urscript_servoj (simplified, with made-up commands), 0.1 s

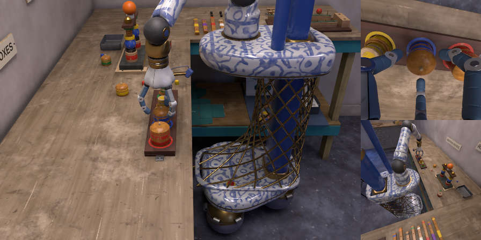R joints -61 50 -5 78 6 52 -16, 355 479 918, 0 1 -100, 34 94 1, 67, tips 0 -42 147, 36 21 147, -36 21 147. Torso joints 591. Base. Camera 252 1452 1517, 4 -83 -55, -100 -3 -2
servoj([-1.0711, 0.8769, -0.0909, 1.3573, 0.1014, 0.9014, -0.2760])
rq_move(135)
set_thumb([0.000, -0.042, 0.147])
set_index([0.036, 0.021, 0.147])
set_middle([-0.036, 0.021, 0.147])
set_torso([0.591])
set_base([0.000, 0.000, 0.0000])

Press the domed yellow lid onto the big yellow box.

servoj([-1.0716, 0.8031, -0.1270, 1.3674, 0.1227, 0.9682, -0.3031])
rq_move(148)
set_thumb([0.000, -0.036, 0.146])
set_index([0.030, 0.018, 0.146])
set_middle([-0.029, 0.018, 0.146])
